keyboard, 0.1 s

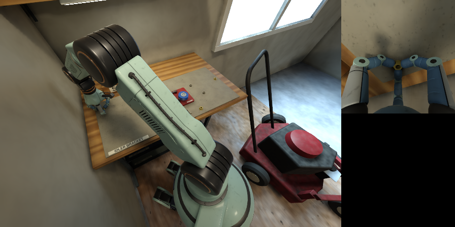R -378 568 449, 0 100 0, -49 0 -87, 15, tips 0 -17 130, 13 7 129, -13 8 130. Base. Camera 574, 0 80 60, 100 0 0

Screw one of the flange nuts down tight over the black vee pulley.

> r1 x15 thumb 0 1 0 middle 1 0 -1
